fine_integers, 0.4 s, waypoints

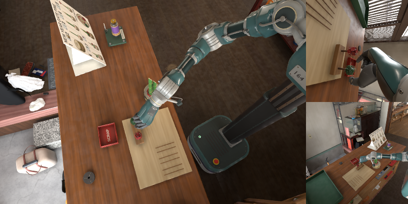R 567 -255 120, 47 -39 -79, 65 76 1, 33, tips 15 13 125, 15 80 126, 6 43 74, -9 41 66, -22 39 60. Base. Camera 655 35 968, -21 -36 -91, -88 48 1
56674,-25471,11972,8717,23509,-2897,3349,1495,1344,12450,1521,8048,12551,626,4338,7431,-948,4067,6597,-2152,3907,5957,0,0,0

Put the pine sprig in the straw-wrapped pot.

58210,-26472,9954,8911,23482,-2938,3387,1496,1493,12450,1521,7907,12551,626,4338,7488,-949,4069,6605,-2127,3878,5980,-2,-2,0
